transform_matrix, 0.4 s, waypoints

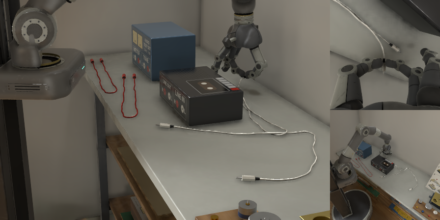R 663 191 57, 6 7 -100, -76 65 0, 5, tips 0 -18 158, 30 101 173, 0 11 160, -30 104 173. Base. Camera 549 -1497 571, -8 93 -35, 100 8 -1
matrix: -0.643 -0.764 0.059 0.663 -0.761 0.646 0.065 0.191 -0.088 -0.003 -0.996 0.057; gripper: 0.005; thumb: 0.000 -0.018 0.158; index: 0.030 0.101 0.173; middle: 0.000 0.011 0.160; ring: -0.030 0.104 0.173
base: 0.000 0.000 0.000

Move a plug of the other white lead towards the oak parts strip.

matrix: -0.875 -0.477 0.081 0.670 -0.476 0.879 0.039 0.118 -0.089 -0.004 -0.996 0.127; gripper: 0.000; thumb: 0.000 -0.013 0.155; index: 0.030 0.095 0.175; middle: 0.000 0.003 0.155; ring: -0.030 0.108 0.170
